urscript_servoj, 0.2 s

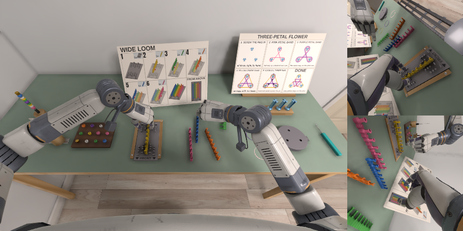R joints 9 29 -17 119 47 -58 -76, 537 -137 121, 76 -1 -65, 2 100 1, 25, tips 15 19 125, 15 75 126, 6 43 74, -10 40 65, -21 38 59. L joints 48 43 -59 107 72 -72 -40, 482 130 82, 13 18 -97, 0 98 19, 14, tips 15 -32 124, 13 -78 128, 6 -44 75, -10 -40 66, -21 -40 59. Torso joints 709. Base. Head 0 53. Camera 125 0 632, 60 0 -80, 0 -100 0
servoj([0.1624, 0.5013, -0.3048, 2.0842, 0.8158, -1.0148, -1.3243]) # right
rq_move(188) # right
set_thumb([0.015, 0.019, 0.125]) # right
set_index([0.015, 0.075, 0.126]) # right
set_middle([0.006, 0.043, 0.074]) # right
set_ring([-0.010, 0.040, 0.065]) # right
set_little([-0.021, 0.038, 0.059]) # right
servoj([0.8302, 0.7494, -1.0334, 1.8735, 1.2510, -1.2623, -0.6953]) # left
rq_move(219) # left
set_thumb([0.015, -0.032, 0.124]) # left
set_index([0.013, -0.078, 0.128]) # left
set_middle([0.006, -0.044, 0.075]) # left
set_ring([-0.010, -0.040, 0.066]) # left
set_little([-0.021, -0.040, 0.059]) # left
set_torso([0.709])
set_base([0.000, 0.000, 0.0000])
set_head([0.0005, 0.9209])

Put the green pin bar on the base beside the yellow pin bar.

servoj([0.0596, 0.5502, -0.2106, 2.0956, 0.8226, -0.9835, -1.3018]) # right
set_index([0.016, 0.075, 0.126]) # right
set_ring([-0.010, 0.040, 0.066]) # right
set_little([-0.021, 0.039, 0.059]) # right
servoj([0.8089, 0.8042, -1.0014, 1.9594, 1.1779, -1.1558, -0.7412]) # left
rq_move(236) # left
set_index([0.015, -0.063, 0.126]) # left
set_middle([0.006, -0.044, 0.074]) # left
set_base([0.000, 0.000, -0.0001])
